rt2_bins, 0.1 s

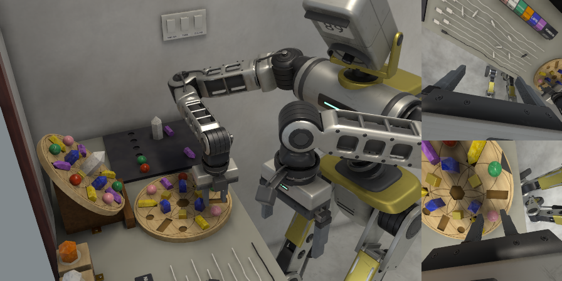R 342 -184 862, -5 -13 -99, -94 33 0, 37. L 470 211 1129, 0 0 -100, 0 -100 0, 110. Base. Camera 931 624 1728, -49 -67 -56, -80 60 -3

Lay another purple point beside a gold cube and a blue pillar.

0 122 113 134 131 128 131 179 128 128 128 128 128 128 0 128 128 128
